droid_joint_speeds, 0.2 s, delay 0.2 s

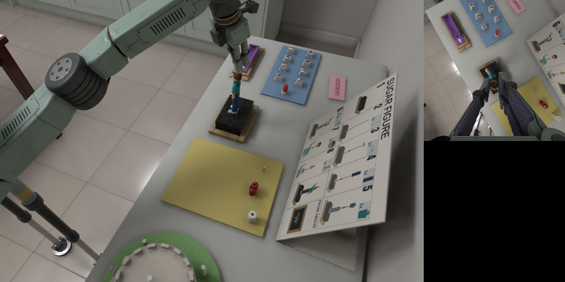R joints -73 112 79 30 94 98 -17, 621 608 246, 15 25 -96, 86 -51 0, 16. Torso joints 614. Base. Camera 820 -34 758, -25 56 -79, 92 38 -2

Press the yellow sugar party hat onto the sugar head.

[-0.02, -0.01, 0.00, 0.05, 0.00, -0.01, -0.02, 1.00, 0.000, 0.000, 0.000, 0.00]
